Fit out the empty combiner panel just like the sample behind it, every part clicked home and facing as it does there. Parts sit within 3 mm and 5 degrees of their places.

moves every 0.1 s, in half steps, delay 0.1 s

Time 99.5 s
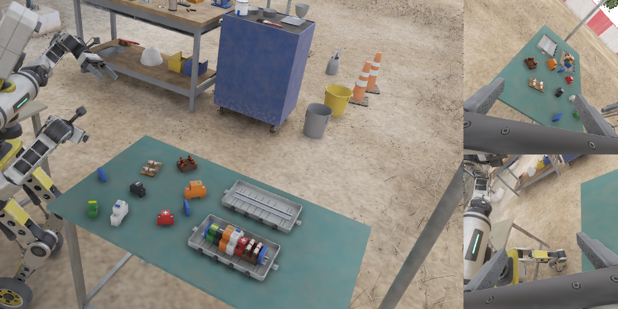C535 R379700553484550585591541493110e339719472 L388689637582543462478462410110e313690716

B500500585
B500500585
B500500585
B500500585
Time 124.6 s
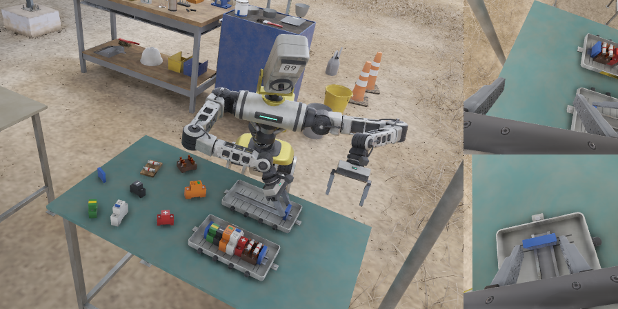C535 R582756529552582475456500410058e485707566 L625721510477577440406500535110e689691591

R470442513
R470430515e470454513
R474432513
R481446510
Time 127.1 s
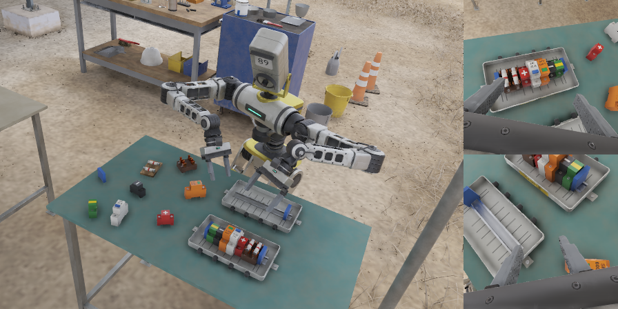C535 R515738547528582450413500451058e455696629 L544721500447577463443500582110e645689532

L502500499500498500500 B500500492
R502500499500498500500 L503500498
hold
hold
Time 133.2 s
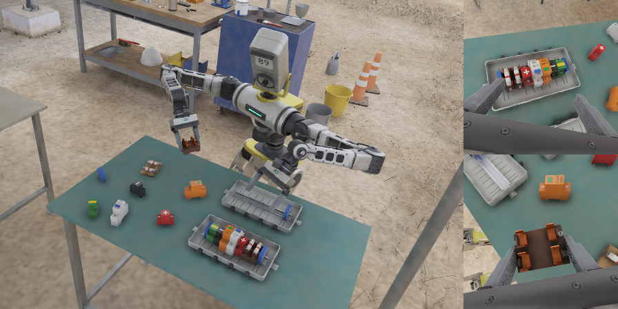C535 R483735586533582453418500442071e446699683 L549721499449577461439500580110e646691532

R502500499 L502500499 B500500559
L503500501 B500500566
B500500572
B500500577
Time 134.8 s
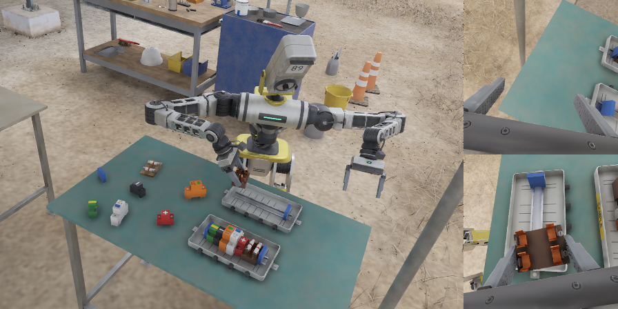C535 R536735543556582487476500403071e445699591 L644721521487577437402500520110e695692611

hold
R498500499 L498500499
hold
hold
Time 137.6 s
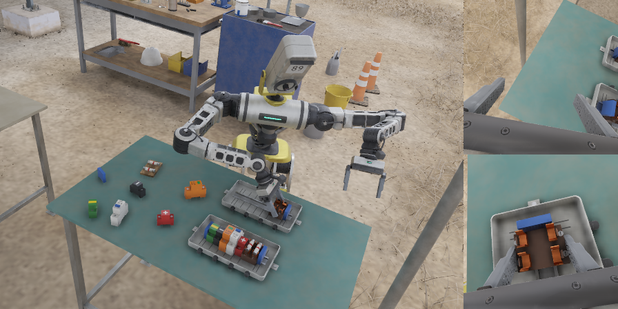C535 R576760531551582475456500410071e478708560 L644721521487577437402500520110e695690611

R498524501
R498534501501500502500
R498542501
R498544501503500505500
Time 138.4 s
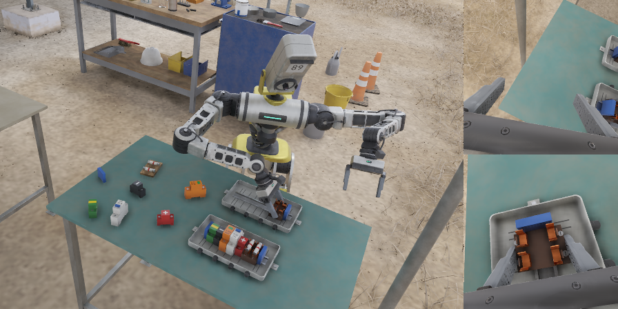C535 R576761531553581474456500410071e477709560 L644721521487577437402500520110e695691611

R498514501501500502500
R499502502
R499494502
hold
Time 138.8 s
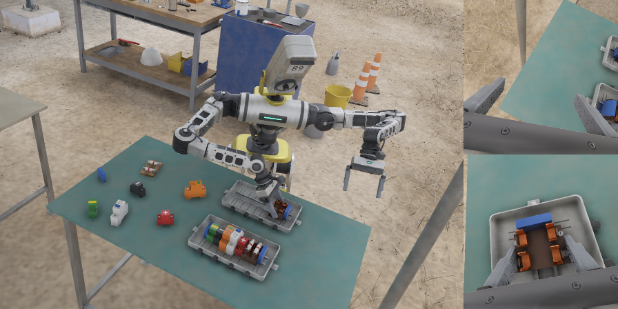C535 R576761531553581474456500410071e477709561 L644721521487577437402500520110e695691611

hold
R499494502501500502511
hold
R498498501
hold
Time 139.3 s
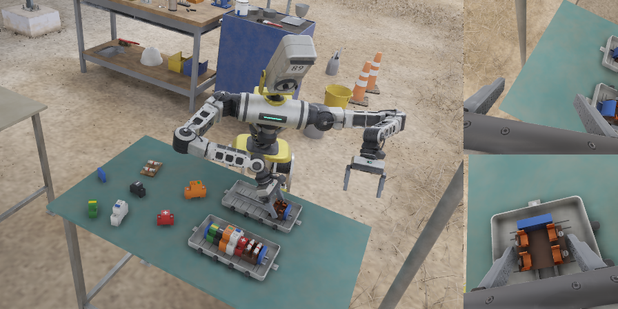C535 R576760532552581474456500410082e477708560 L644721521487577437402500520110e695690611

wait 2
E498501
E481507
E451519
E418532
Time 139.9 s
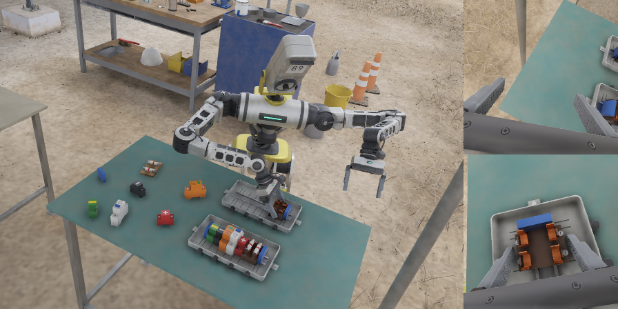C535 R576760531552582475456500410082e478708560 L644721521487577437402500520110e695690611

E396541
E393542
E412535
E445522
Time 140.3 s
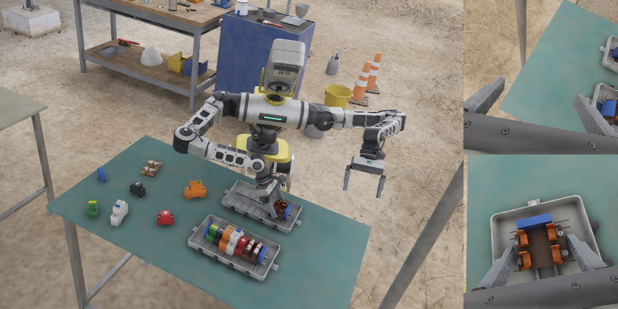C535 R576760531552582475456500410082e478708560 L644721521487577437402500520110e695690611

hold
hold
hold
hold
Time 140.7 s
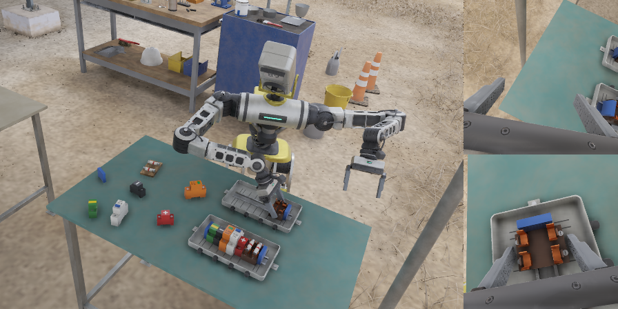C535 R576760531552582475456500410082e478708560 L644721521487577437402500520110e695690611

hold
hold
R487480506
R474458511500504500500
R468432513500512500500
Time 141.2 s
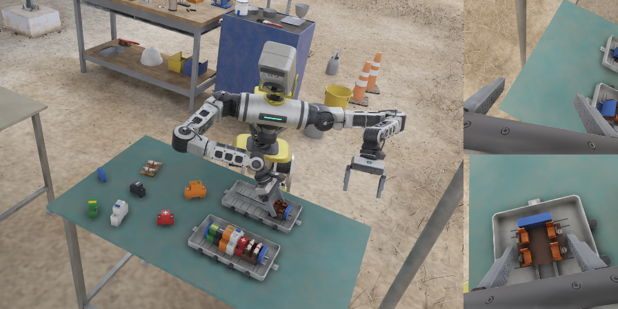C535 R574757532551582474456500410082e477707561 L644721521487577437402500520110e695690611

R463420510500522500500
R443426500500528500500
R420446487499530498472
R402470478499528498500e428480556
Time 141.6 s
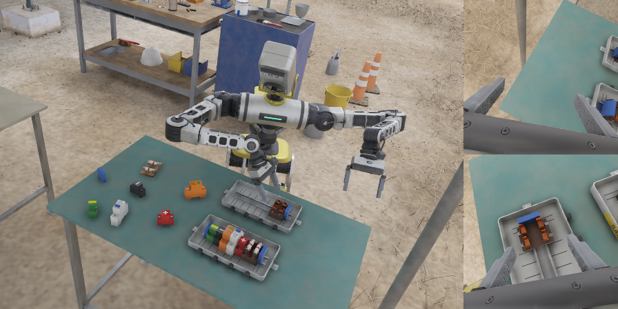C535 R564742533547582466441500419082e469699565 L644721521487577437402500520110e695690611

R393490477499522498500
R391498476497520499500
R390500474497520499500
R390500474499518498500
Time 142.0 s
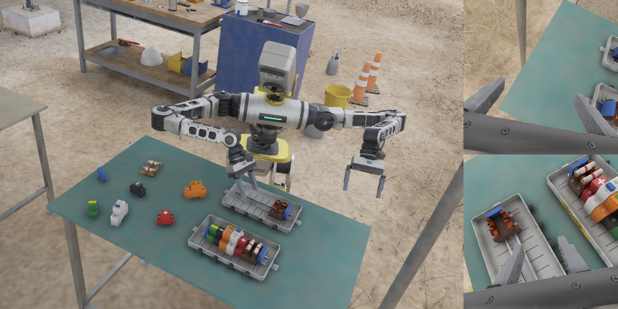C535 R541739528542580457428500430054e454698578 L644721521487577437402500520110e695691611

R390502474499518498500
R390502474497520499500
R390500474497520499500
R390500474498518501500
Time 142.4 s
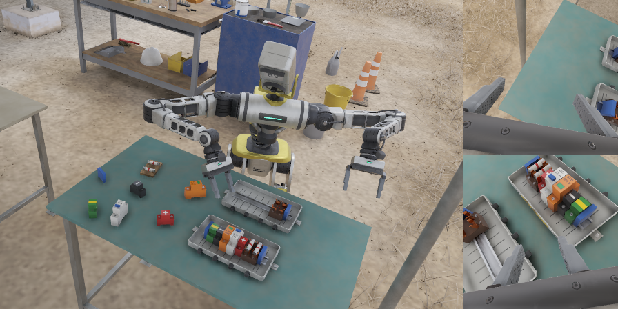C535 R518739523536579451419500441054e443700594 L644721521487577437402500520110e695691611

R390500474498518501500
R391500476497520499500e483498550
R391500476497520499500e487496544
R390502474497520499500e491500535
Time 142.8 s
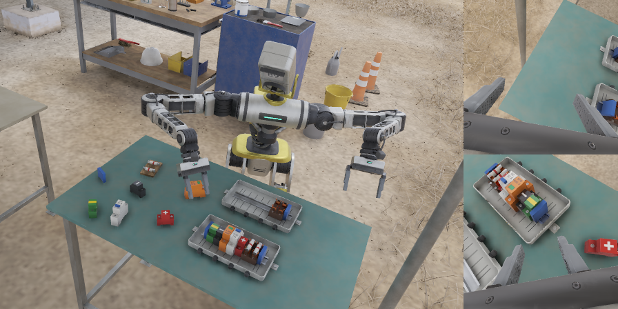C535 R494739517530578445412500453054e439700607 L644721521487577437402500520110e695690611

R394506473497522499500e494502525
R406516472498526501500
R423528473498532501500
R452534476498530501500
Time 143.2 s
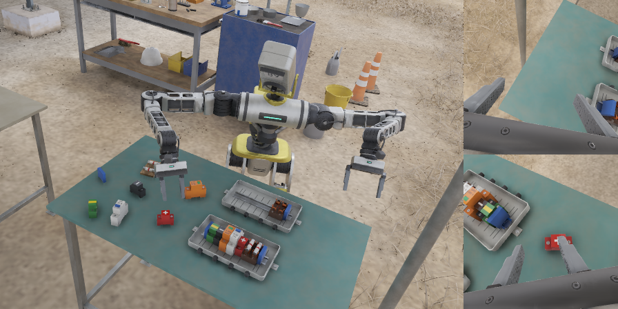C535 R473741512520577439405500469054e437701613 L644721521487577437402500520110e695690611

R477532482500524500500
R492520490500514500500
hold
hold
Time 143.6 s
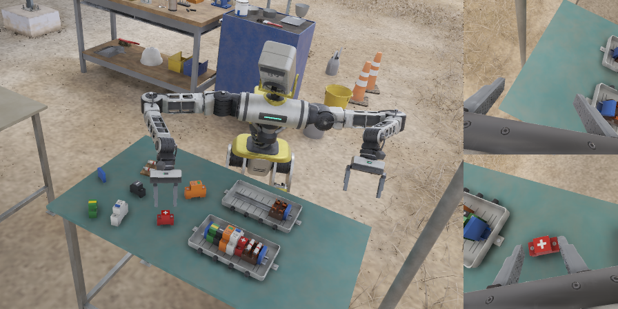C535 R468747508511577437401500483054e438702611 L644721521487577437402500520110e695690611

hold
R503520495
R502536489500500500490
R504540486
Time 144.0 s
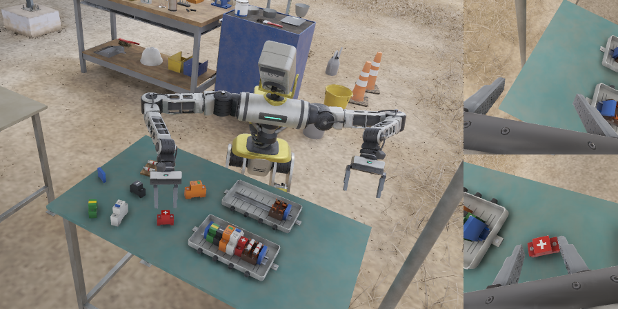C535 R468749508511577437401500483049e438702611 L644721521487577437402500520110e695690611

R503528491
R501516496
hold
hold
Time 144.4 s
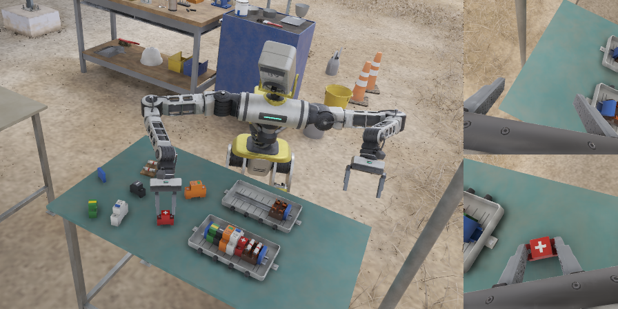C535 R468754506511577437401500483044e438704608 L644721521487577437402500520110e695690611

R500500500500500500460
R500500500500500500460
R500500500500500500460
R500500500500500500490
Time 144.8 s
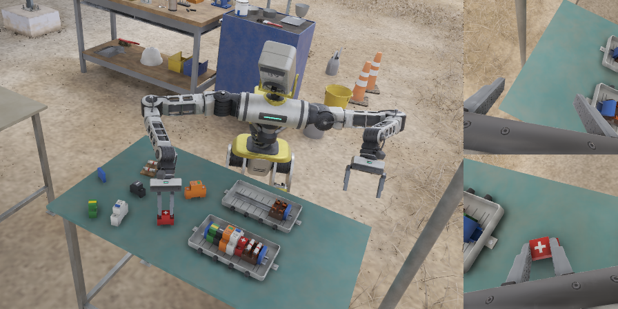C535 R468754506511577437401500483029e438704608 L644721521487577437402500520110e695690611

R500500500500500500490
R500500500500500500490
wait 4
R500480500500496500500
R503458501500492500500
R514440504500480500500
R530438509500470500500
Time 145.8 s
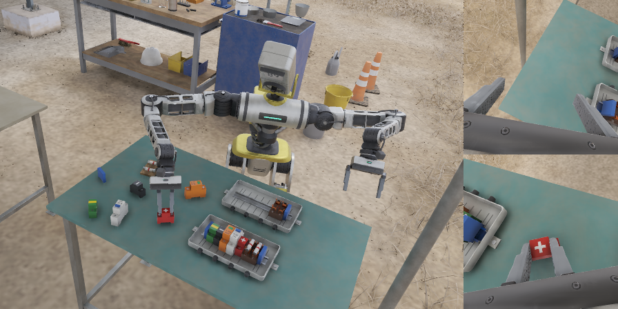C535 R469750506513577437402500481029e438703609 L644721521487577437402500520110e695690611

R560456520500468500500
R589476533500472500500e499490496
R608492538500476500500e501494489
R610496539500478500500e502498482
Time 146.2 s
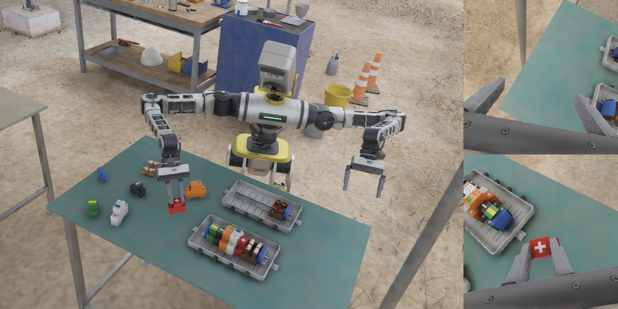C535 R481741510526577441408500460029e438701609 L644721521487577437402500520110e695690611

R608500539500478500500e506500479
R608500538499478498500e509498472
R608500538499480498500e516496465
R608500539500480500500
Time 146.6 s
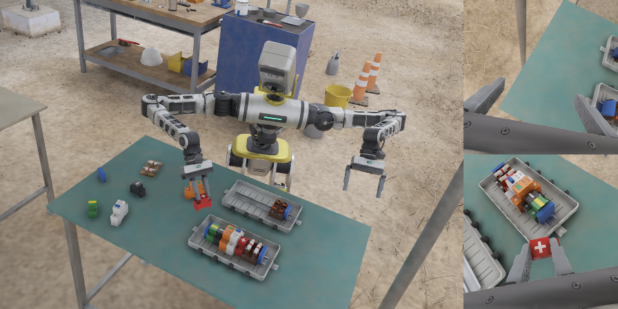C535 R504741518535576446416500446029e440700604 L644721521487577437402500520110e695690611

R608500539500480500500
R608500539500480500500
R606500540502480499500
R606500540502478499500e539496434
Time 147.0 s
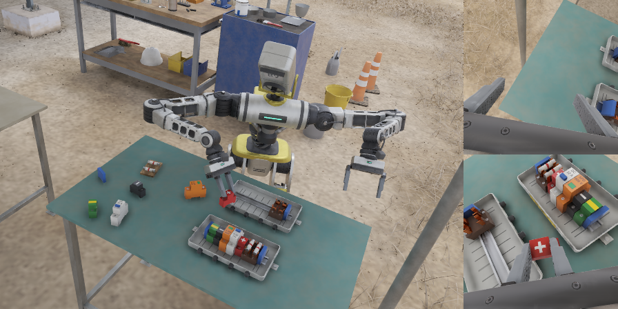C535 R527741527542577451425500434029e444700593 L644721521487577437402500520110e695690611

R606500538499478498500e547494432
R605502536500478500500
R598512528500474500500
R586522517500468500500
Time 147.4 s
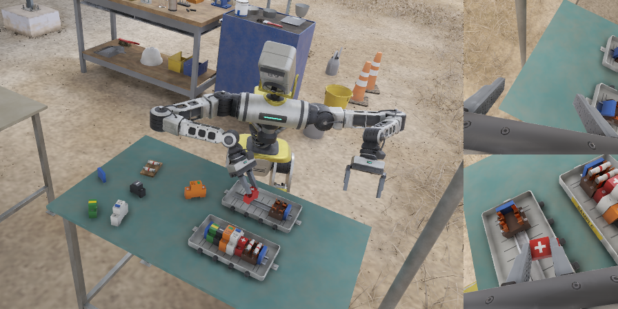C535 R550741535549577459436500423029e454700578 L644721521487577437402500520110e695690611

R564528508499470498500
R540524501499476498500
R518516498500486500500
R506506498500494500500
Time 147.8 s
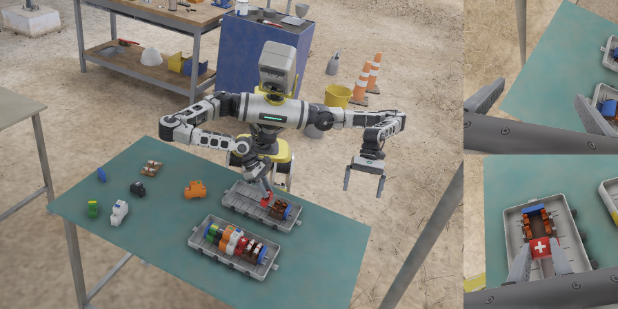C535 R564746537557577470453500412029e463703570 L644721521487577437402500520110e695690611

hold
hold
R505508496
R513518494
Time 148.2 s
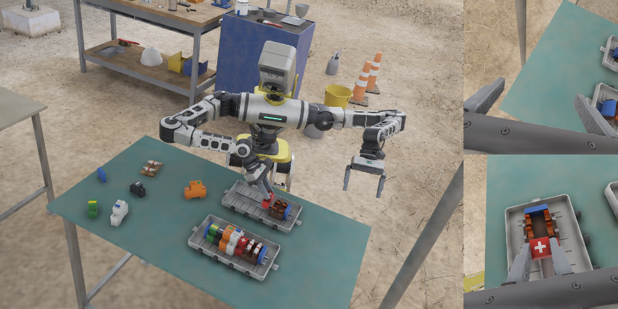C535 R565747537558577472456500410029e463704569 L644721521487577437402500520110e695690611

R511522494e512506492
R504518499e501502497
R500516500
R498518501
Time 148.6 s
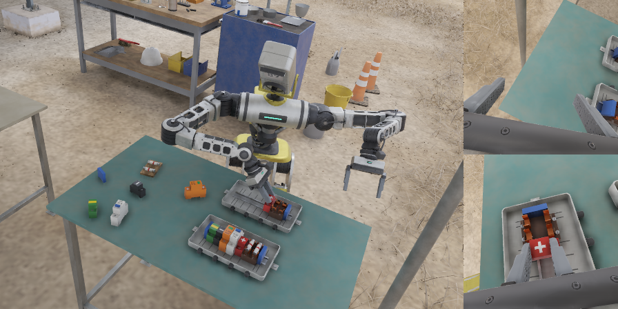C535 R567751536558577471456500410029e465705568 L644721521487577437402500520110e695690611

R500520500
R498524501501502502500
R498534501
R498542501504500505500
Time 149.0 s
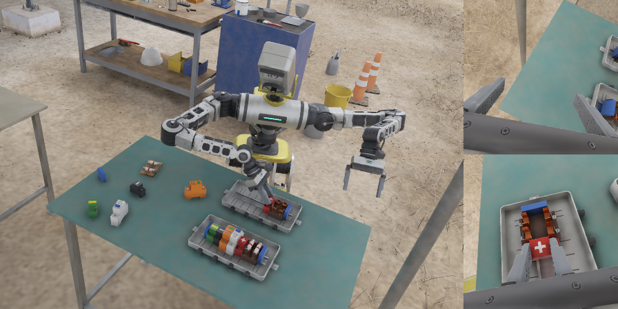C535 R567753536558576470455499410029e465706568 L644721521487577437402500520110e695690612

R500542500
R498542501
hold
hold
R498526501
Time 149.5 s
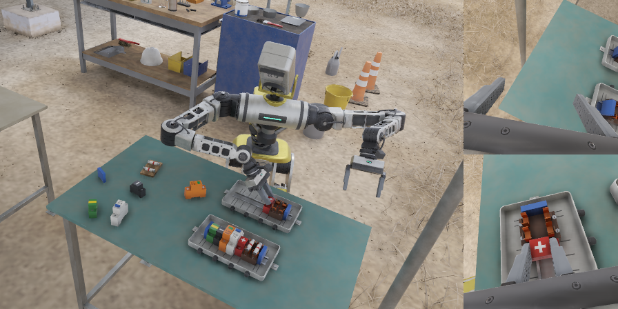C535 R567753536559575470456499410029e464707568 L644721521487577437402500520110e695690612

R498512501504500505500
R500502500503500503500
R500496500
R500494500
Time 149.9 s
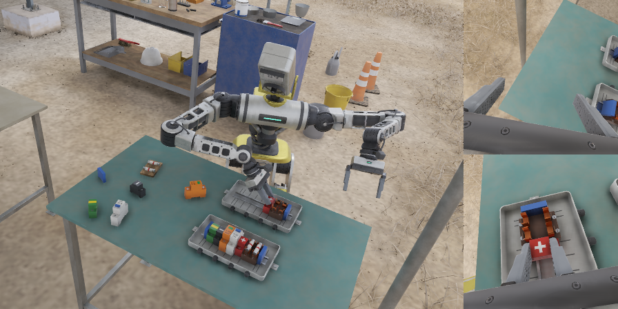C535 R567753536559575470456499410029e464707569 L644721521487577437402500520110e695691612

hold
hold
R500494500503500501511
hold
hold
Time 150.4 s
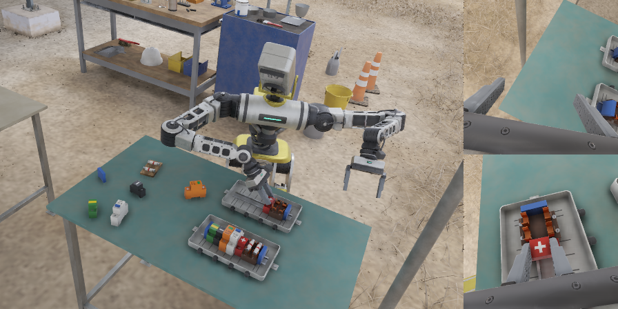C535 R567752536559576471456500410037e465707568 L644721521487577437402500520110e695690612

hold
hold
hold
R485484507
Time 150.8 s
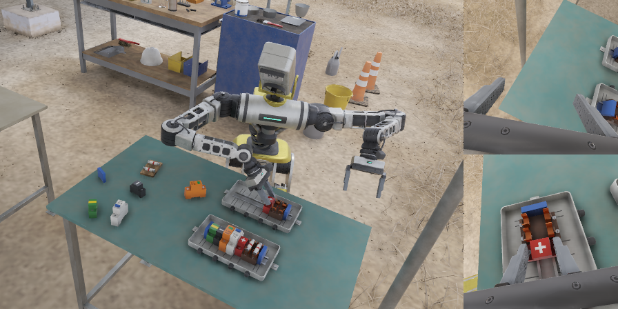C535 R567752536558576472456500410040e465706568 L644721521487577437402500520110e695690612

R471464514500504500500
R461448515498514501500e470464525
R460444512500526500500
R456458500500534500500
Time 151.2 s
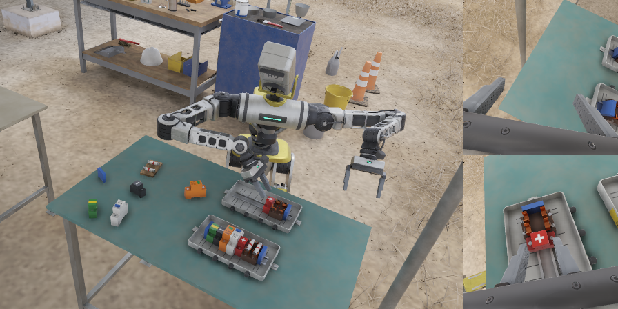C535 R561744538556576467450500414040e460702572 L644721521487577437402500520110e695690612

R453478491500536500529
R446488482500538500500
R440494480501538502500
R435498477501538502500
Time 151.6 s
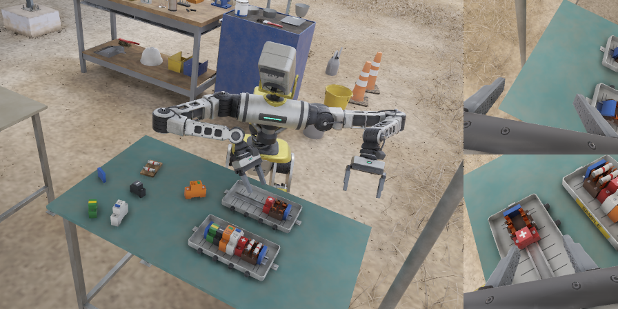C535 R550739536545576453428500431069e455699577 L644721521487577437402500520110e695690612

R433500476500538500500
R434502478500538500500
R434502478500538500500e481496525
R434500478500538500500e483492525
